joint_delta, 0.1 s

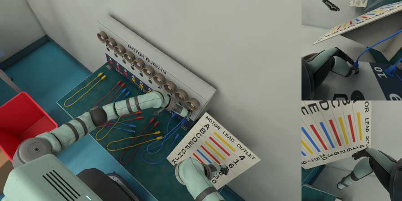R joints 126 73 -114 128 -150 111 -140, 458 -298 285, -10 -56 -82, 98 -18 0, 81, tips 13 -10 103, 18 89 104, 3 90 105. L joints 64 16 -29 66 83 -55 -52, 659 -45 186, 58 -26 -77, 1 95 -31, 1, tips 15 -30 104, 14 -48 105, 6 -37 53. Torso joints 227. Base. Camera 225 -132 1075, 36 27 -89, 66 -75 4

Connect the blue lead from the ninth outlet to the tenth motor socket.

R501500500501500501500500t500500500i500500500 L490507496527485499523499t502474487i504527485 B500500500
